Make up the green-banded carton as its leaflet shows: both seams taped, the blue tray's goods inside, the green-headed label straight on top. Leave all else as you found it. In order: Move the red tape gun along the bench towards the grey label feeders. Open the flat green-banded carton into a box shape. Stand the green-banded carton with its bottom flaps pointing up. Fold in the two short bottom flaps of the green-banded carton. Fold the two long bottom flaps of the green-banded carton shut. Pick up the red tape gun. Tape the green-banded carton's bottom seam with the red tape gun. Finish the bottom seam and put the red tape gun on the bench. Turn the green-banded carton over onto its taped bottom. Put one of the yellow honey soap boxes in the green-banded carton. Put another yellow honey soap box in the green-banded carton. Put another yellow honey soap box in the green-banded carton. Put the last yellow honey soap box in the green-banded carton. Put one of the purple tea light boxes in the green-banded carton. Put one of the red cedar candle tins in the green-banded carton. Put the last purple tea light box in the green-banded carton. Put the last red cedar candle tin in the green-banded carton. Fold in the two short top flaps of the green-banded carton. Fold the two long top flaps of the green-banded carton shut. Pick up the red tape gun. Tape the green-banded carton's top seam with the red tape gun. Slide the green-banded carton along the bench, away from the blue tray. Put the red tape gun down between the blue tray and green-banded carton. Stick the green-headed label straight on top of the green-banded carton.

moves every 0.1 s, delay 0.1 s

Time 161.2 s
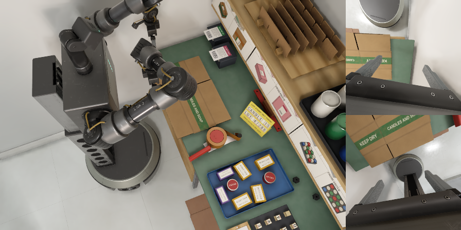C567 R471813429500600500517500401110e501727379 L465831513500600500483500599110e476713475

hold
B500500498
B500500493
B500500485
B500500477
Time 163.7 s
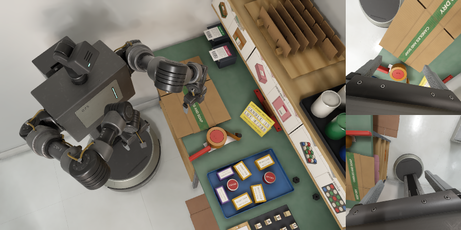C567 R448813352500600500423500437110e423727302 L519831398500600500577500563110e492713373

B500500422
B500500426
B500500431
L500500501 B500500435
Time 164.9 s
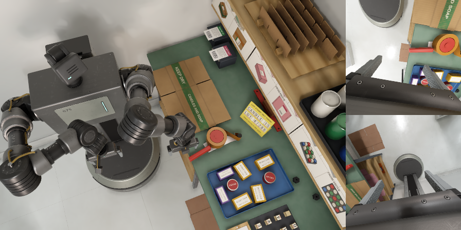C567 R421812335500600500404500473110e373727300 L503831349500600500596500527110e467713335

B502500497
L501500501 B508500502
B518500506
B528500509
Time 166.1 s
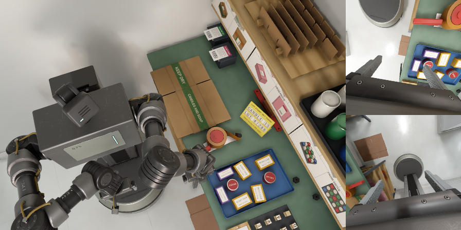C567 R444812289500600500407500464110e398727253 L525831310500600500593500536110e488713295

R500500501 B575502521
B574502521
B571501519
B566501516
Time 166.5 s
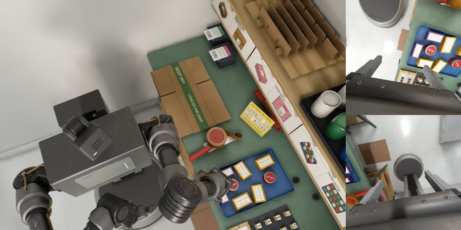C567 R459813263500600500409500459110e415727225 L539832289500600500591500541110e503713272

B562501517
B555501515
B548501513
B540501511
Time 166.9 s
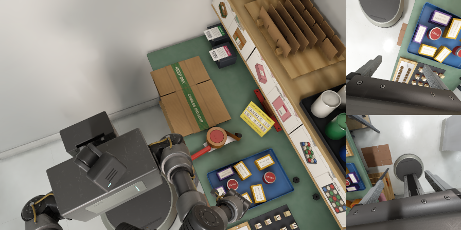C567 R472813245500600500411500455110e430727203 L550832274500600500589500545110e516713255

B532500508
B523500504
B512500503
B503500504
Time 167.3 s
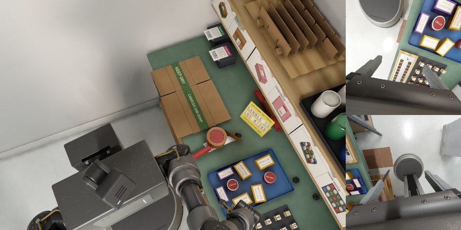C567 R476813238500600500411500454110e437727194 L554832268500600500589500546110e521713248

B499500507
B497500515
B495500523
B494500532
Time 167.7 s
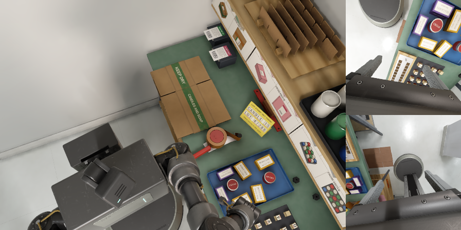C567 R478813242500600500413500450110e440727196 L555831276500600500587500550110e523713252

L501500501 B493500539
B492500547
R500499502 B491500554
B490500560
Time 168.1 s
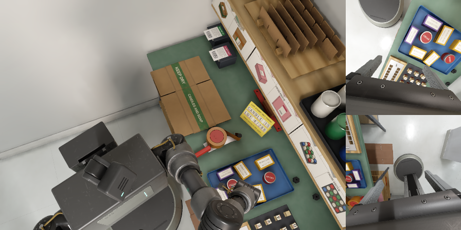C567 R484813250500600500420500440110e453727200 L556831293500600500580500560110e528713266

B489499566
L500500501 B487499571
R500500501 B487499575
B486499579
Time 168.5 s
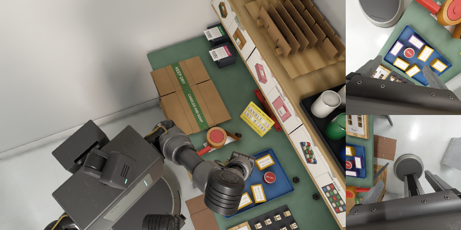C567 R493812268500600500435500424110e470727210 L553831325500600500565500576110e531713289

B486499584
B485499585
B484499589
B484499589
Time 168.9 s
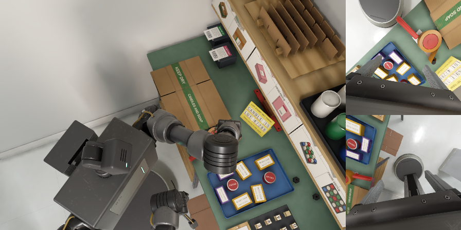C567 R497813285500600500453500412110e489727227 L544831355500600500547500588110e529713318

B485499589
B485499589
B485499587
B485499586
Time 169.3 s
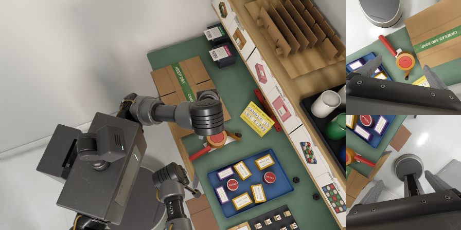C567 R496813307500600500476500403110e504727248 L525831386500600500523500597110e519713347

B486499584
B486499582
B486499577
B487499573
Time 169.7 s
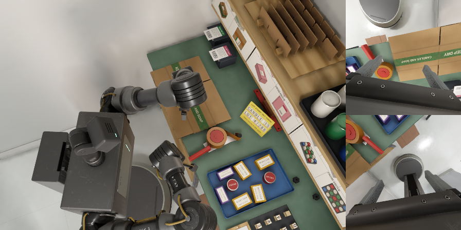C567 R490813328500600500502500400110e512727270 L498831411500600500498500600110e505713370

B488499567
B490499561
B490499554
B492499547
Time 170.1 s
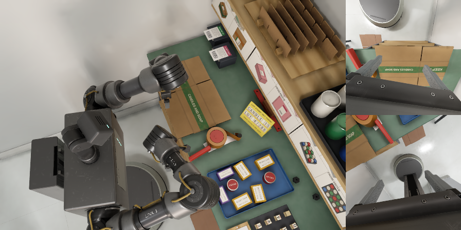C567 R484812340500600500517500401110e515727289 L479831423500600500483500599110e490713385

L500500499 B493500539
B494500532
L501500498 B495500525
B497500517
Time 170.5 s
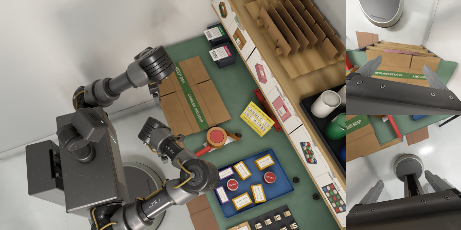C567 R480813346500600500526500404110e515727299 L466831429500600500473500596110e481713392

R501500499 L501499499
hold
hold
R500500499 L501500500
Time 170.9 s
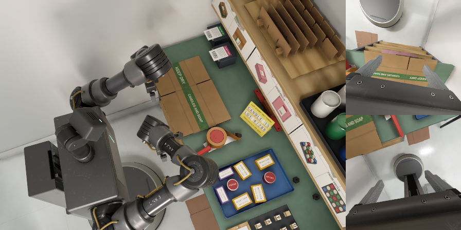C567 R479813347500600500528500404110e515727300 L465831429500600500472500596110e479713393

L500500500
hold
hold
hold
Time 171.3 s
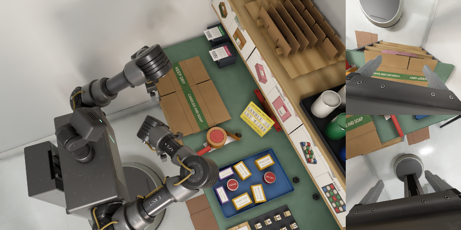C567 R479813347500600500528500404110e515727300 L465831429500600500472500596110e480713393

hold
R500503500e500503500 L500503500e500503500
R500511500e500511500 L500511500e500511500
R500519500e500520500 L500519500e500519500
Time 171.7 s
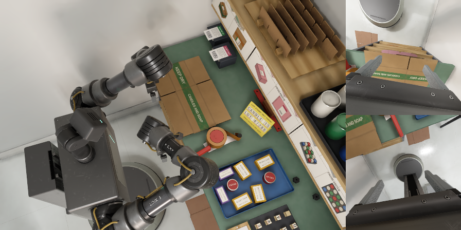C567 R479815347500600500528500404110e515728300 L465834429500600500472500596110e480715393

R500525500e500525500 L500525500e500525500
R500524500e500524500 L500524500e499524499
R500519500e499519499 L500519500e499519499
hold
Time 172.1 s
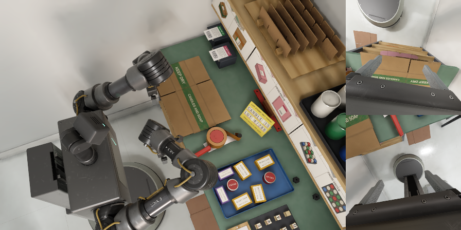C567 R479823347500600500528500404110e515737300 L465842429500600500472500596110e480723393

hold
hold
hold
R500501500 L500501500
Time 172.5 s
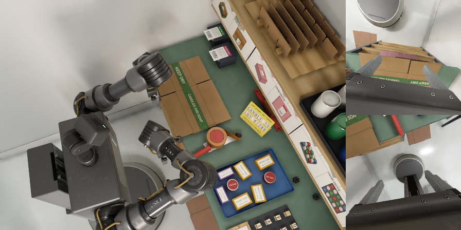C567 R479823347500600500528500404110e515738300 L465842429500600500472500596110e479724393

hold
R506502503503507504460e506500489
R517504510508519511460e519509471
R527505514511531517460
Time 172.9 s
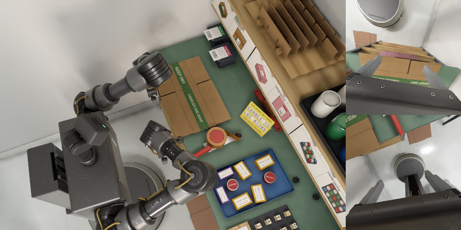C567 R483824349493600507513507401091e518738295 L465842429500600500472500596110e480724393

R531506514511537520460
R531505511508539522460
R529505509506539522500e528547455
R526504506503540523500
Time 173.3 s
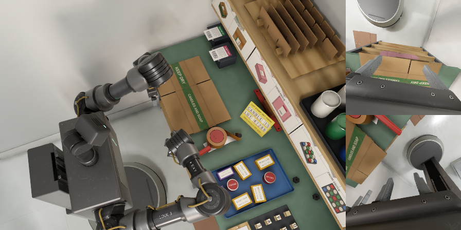C567 R494826353474593526460514409043e529753278 L465842429500600500472500596110e480724393

R525504503501540523500
R525503500499540523500
R524503497497539523500
R522504496496539523500
